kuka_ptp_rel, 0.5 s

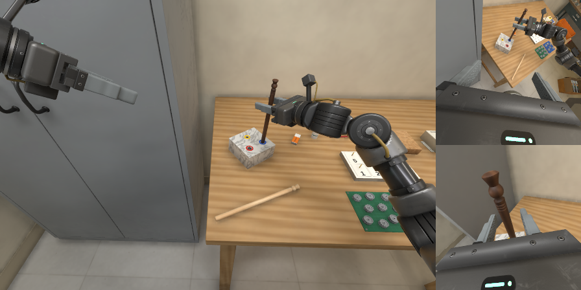R joints 57 19 -40 89 -41 -24 -119, 717 -14 214, 65 72 -25, 74 -67 0, 50. L joints 123 72 -70 138 -68 19 -35, 422 264 384, 55 -55 -63, -58 -79 18, 110. Torso joints 642. Camera 131 17 563, 71 15 -68, 21 -98 0

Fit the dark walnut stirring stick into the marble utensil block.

R: PTP_REL {A1 -2.23, A2 5.80, A3 2.34, A4 9.32, A5 -3.53, A6 -0.69, A7 5.81}
R: GRIP(89.7)
L: PTP_REL {A1 0.05, A2 -0.06, A3 0.03, A4 0.06, A5 -0.02, A6 0.00, A7 0.12}
